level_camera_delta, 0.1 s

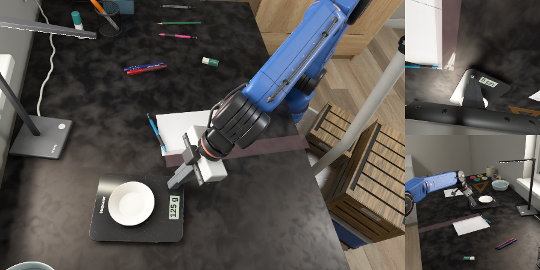R 25 676 269, -41 90 -14, 33 0 -94, 0. Camera 720, 12 84 52, 99 -14 0

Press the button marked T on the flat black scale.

R478482511499497502500
